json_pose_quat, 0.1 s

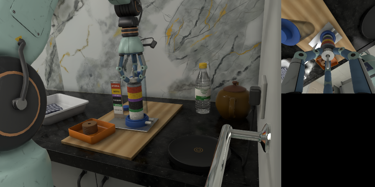R 523 -100 200, -1 0 -100, -100 -1 1, 32, tips 0 -25 147, 21 11 147, -21 11 146. Base. Camera -265 -252 369, 95 16 -28, 14 -99 -7
{"arm": {"position": [0.523, -0.100, 0.200], "rotation": [0.003, 0.710, -0.704, -0.002], "gripper": 0.032, "thumb": [0.000, -0.025, 0.147], "index": [0.021, 0.011, 0.147], "middle": [-0.021, 0.011, 0.146]}, "base": [0.000, 0.000, 0.000]}

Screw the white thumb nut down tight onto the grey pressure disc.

{"arm": {"position": [0.523, -0.100, 0.199], "rotation": [0.002, 0.757, -0.653, -0.006], "gripper": 0.040, "thumb": [0.000, -0.030, 0.147], "index": [0.025, 0.013, 0.147], "middle": [-0.025, 0.014, 0.146]}}
